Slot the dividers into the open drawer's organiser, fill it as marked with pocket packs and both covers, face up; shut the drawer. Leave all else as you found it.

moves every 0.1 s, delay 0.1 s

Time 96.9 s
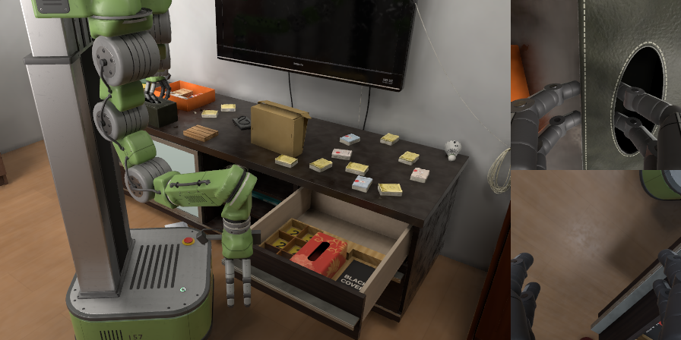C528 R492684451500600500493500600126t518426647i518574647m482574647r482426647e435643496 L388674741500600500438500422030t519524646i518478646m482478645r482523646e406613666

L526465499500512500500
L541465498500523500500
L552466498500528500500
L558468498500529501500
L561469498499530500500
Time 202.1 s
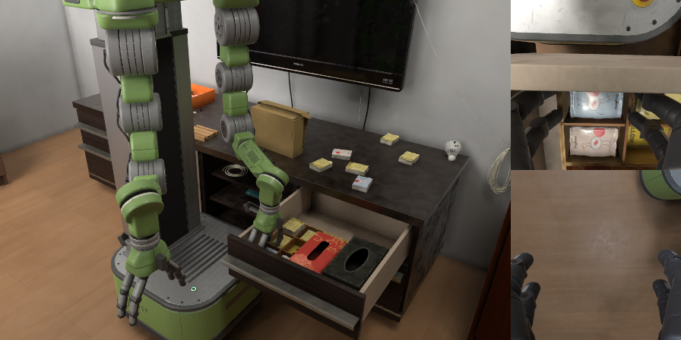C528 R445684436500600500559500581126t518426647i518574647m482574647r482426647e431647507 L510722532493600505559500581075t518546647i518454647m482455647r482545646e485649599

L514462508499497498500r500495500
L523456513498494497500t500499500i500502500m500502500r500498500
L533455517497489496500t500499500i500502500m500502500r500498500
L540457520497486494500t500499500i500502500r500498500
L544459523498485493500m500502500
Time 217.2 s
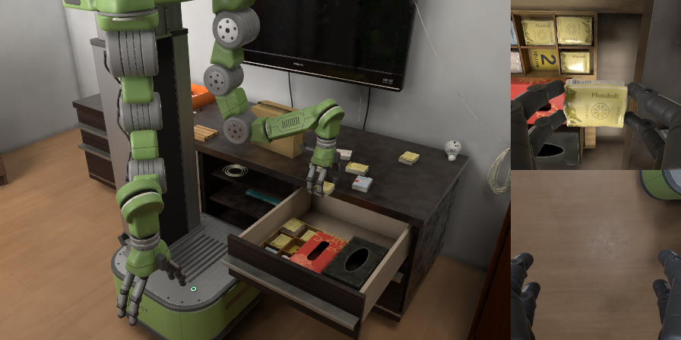C528 R445684436500600500559500581126t518426647i518574647m482574647r482426647e431646507 L552688558501600501559499581063t518539647i518460647m482460647r482540646e488647594

L465519455
L469517460
L476513469498499500500
L482509478
L491504489
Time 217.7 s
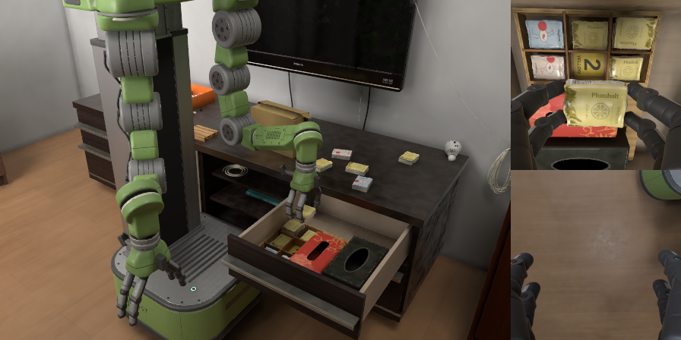C528 R445684436500600500559500581126t518426647i518574647m482574647r482426647e431646507 L537697538501600500558499581063t518539647i518460647m482460647r482540646e487649595

L497501497499500501500
hold
hold
hold
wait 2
L498511501
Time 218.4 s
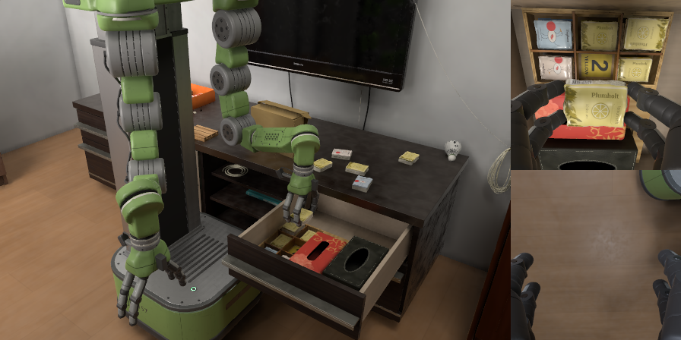C528 R445684436500600500559500581126t518426647i518574647m482574647r482426647e431646507 L537697538500600500558500581063t518539647i518460647m482460647r482540646e487649595

L497523502
L497533503
L496537503
L497533502
L498527502
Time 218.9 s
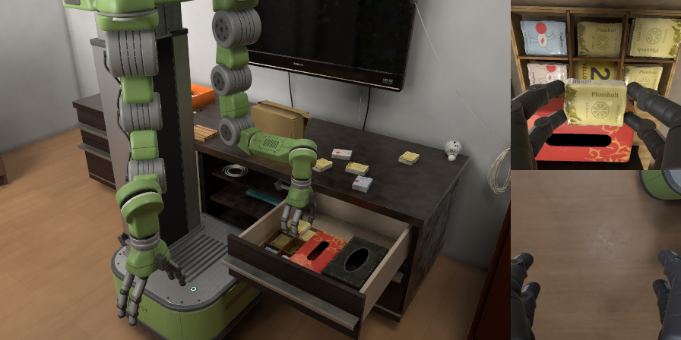C528 R445684436500600500559500581126t518426647i518574647m482574647r482426647e431646507 L535712539500600500558500581063t518539647i518460647m482460647r482540646e485650597

L498522502
L499519501
L500516500
L500514501
L499509501t500501500i500500499m500500499r500500501
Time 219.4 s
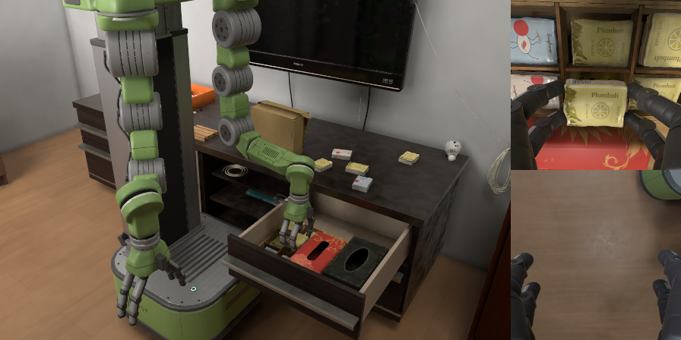C528 R445684436500600500559500581126t518426647i518574647m482574647r482426647e431646507 L535724539500600500558500581063t518539647i518460647m482460647r482540646e485651597

Lt500504500i500497500m500497500r500504500
Lt500506500i500494500m500495500r500506500
Lt500505500m500495500
Lm500497500
hold
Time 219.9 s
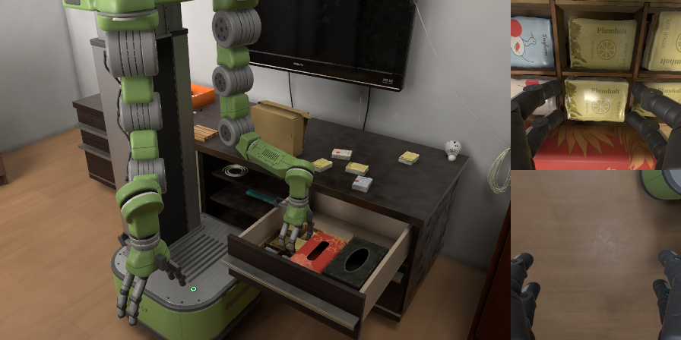C528 R445684436500600500559500581126t518426647i518574647m482574647r482426647e431646507 L535725539500600500558500581075t518545647i518455647m482455647r482545647e485651597

hold
hold
L500486501t500503500i500497500m500497500r500503500
L502472502
L509463508
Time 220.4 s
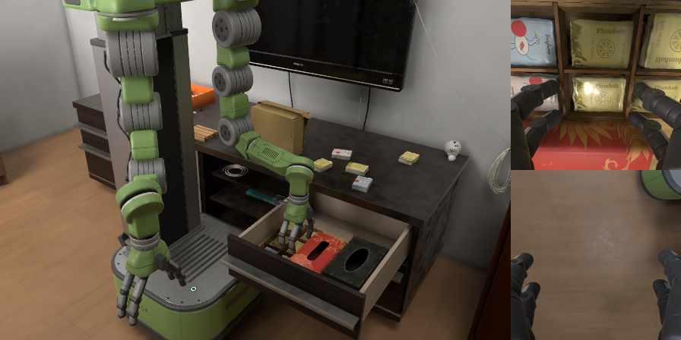C528 R445684436500600500559500581126t518426647i518574647m482574647r482426647e431646507 L535719540500600499558501581080t518548647i518452647m482452647r482548647e484650598

L518459516
L529460526501501500500i500499500
L538463532
L541465535
L542465536501501500500
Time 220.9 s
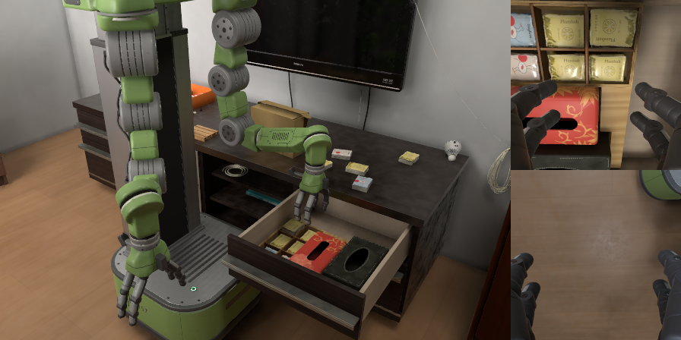C528 R445684436500600500559500581126t518426647i518574647m482574647r482426647e431646507 L552698553500600499559501581082t518549647i518451647m482451647r482548647e488649595

L542465537
L542465537501501500500
L541466538
L541468539501501500500
L540470542
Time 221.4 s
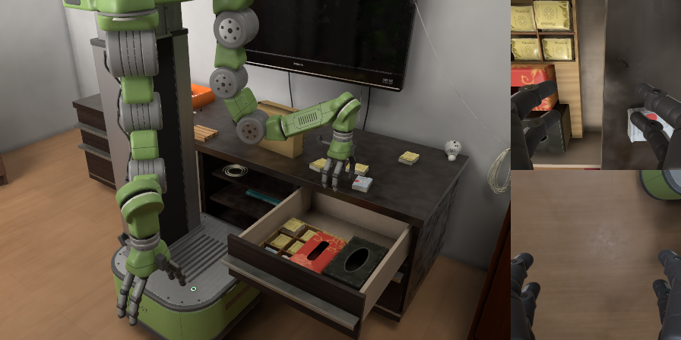C528 R445684436500600500559500581126t518426647i518574647m482574647r482426647e431646507 L576678575500600499561501579082t518549647i518451647m482451647r482548647e504643591

L539473546
L536477550501501499500
L534481553
L531486555
L528490557501501500500
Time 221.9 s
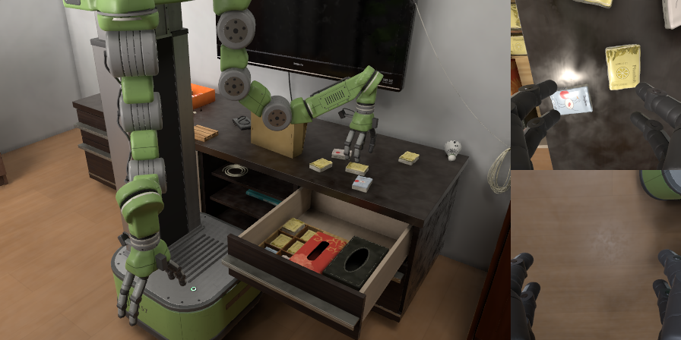C528 R445684436500600500559500581126t518426647i518574647m482574647r482426647e431646507 L595668603500600499562501579082t518549647i518451647m482451647r482548647e522633597

L526494559
L524497561501501499500
L523499561
L522500560501501499500
L520500555
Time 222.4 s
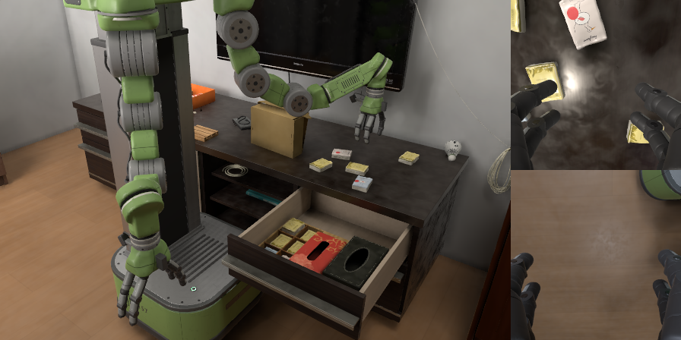C528 R445684436500600500559500581126t518426647i518574647m482574647r482426647e431646507 L607667632499600499563501578082t518549647i518451647m482451647r482548647e537626611

L518499549
L514499538
L510499527
L505500513
L501499504
